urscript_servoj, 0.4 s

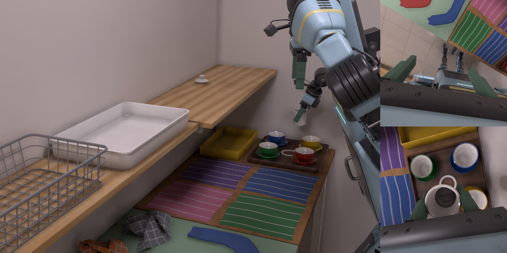R joints 130 138 -96 133 -100 79 12, 219 -573 192, 41 -11 -91, -27 -96 -1, 55. L joints 163 40 -85 100 -41 115 -106, 314 189 541, 0 0 -100, 0 -100 0, 110. Torso joints 446. Base. Camera 451 1475 842, 11 -94 -33, -99 -12 0
servoj([2.2701, 2.4013, -1.6722, 2.3277, -1.7428, 1.3807, 0.2007]) # right
rq_move(127) # right
servoj([2.8373, 0.6927, -1.4852, 1.7540, -0.7089, 2.0135, -1.8415]) # left
rq_move(0) # left
set_torso([0.446])
set_base([0.000, 0.000, 0.0000])

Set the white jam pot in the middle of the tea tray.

servoj([2.2396, 2.4704, -1.8656, 2.3167, -1.8702, 1.2040, 0.1558]) # right
rq_move(143) # right
servoj([2.8382, 0.6929, -1.4856, 1.7536, -0.7089, 2.0137, -1.8423]) # left
